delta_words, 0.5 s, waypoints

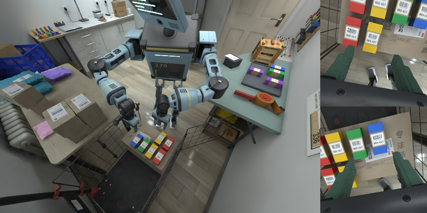R -202 677 373, -6 99 -9, -83 0 56, 61. L -10 672 387, -8 99 -12, -83 0 56, 61. Base. Camera 1490, -1 77 64, 100 2 0

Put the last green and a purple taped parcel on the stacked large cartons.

R right 84 up 138 near 73 tipnear 2 ccw 9 tipleft 1 L right 50 up 138 near 123 tipnear 3 ccw 9 tipleft 1 B500500500
